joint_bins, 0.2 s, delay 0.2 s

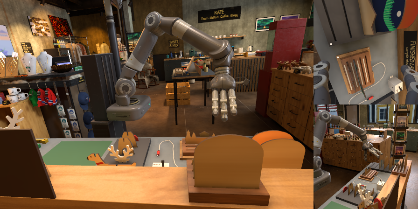R joints -22 28 -43 100 -19 58 66, 597 -218 162, 4 -39 -92, -11 -92 39, 152, tips 0 -92 176, 30 125 157, 0 91 178, -30 123 159. Torso joints 727. Base. Camera 504 -911 454, -26 91 -32, 97 25 -8

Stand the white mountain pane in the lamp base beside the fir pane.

155 136 151 106 131 144 53 255 128 128 128 128 128 128 128 128 128 128 128 128 128 128 128 128
